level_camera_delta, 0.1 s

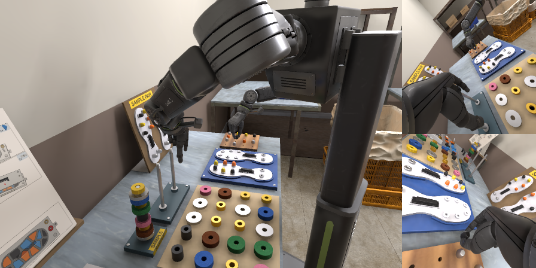R 160 495 1097, 1 100 0, -83 1 -56, 5, tips 13 27 104, 13 52 105, 5 38 53, -8 34 48, -18 35 43. L -64 334 631, 0 100 0, -14 0 -99, 38, tips 13 -5 104, 12 -73 105, 5 -36 63, -9 -33 55, -18 -33 50. Base. Camera 572, -1 40 92, 100 3 0

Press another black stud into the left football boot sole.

R446503456500500501495t501513496i502489496m500500500r500500500l500499500 L500500500500500500499t500501500i500499500m500500500r500500500l500500500 B500500500
